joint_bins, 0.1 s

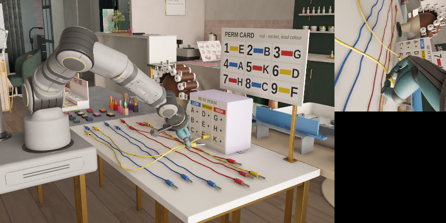R joints -90 -55 -116 117 -20 13 -94, 479 -163 78, 39 -27 -88, 58 82 1, 4, tips 15 27 90, 16 49 91, 5 38 53. Torso joints 579. Base. Camera -204 -1055 486, 53 81 -25, 83 -55 0

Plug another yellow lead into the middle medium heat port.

116 124 128 118 132 138 119 0 128 128 128 128 128 128 128 128 128 128 128 128 128
